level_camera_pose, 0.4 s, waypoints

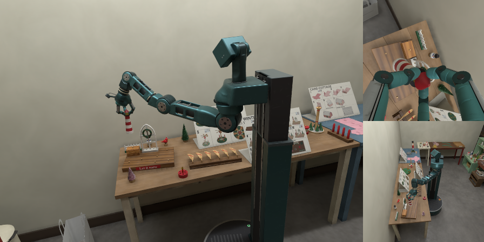R -390 400 1286, -15 85 50, 66 -29 69, 19, tips 0 -15 151, 12 7 150, -20 12 151. Base. Camera 783, -4 36 93, 100 10 0
R402600572485585550566471569019t500500500i500500500m500500500 B500500500

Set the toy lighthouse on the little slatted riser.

R403600572485585550566471569004t501508496i488491492m514495494 B572498465
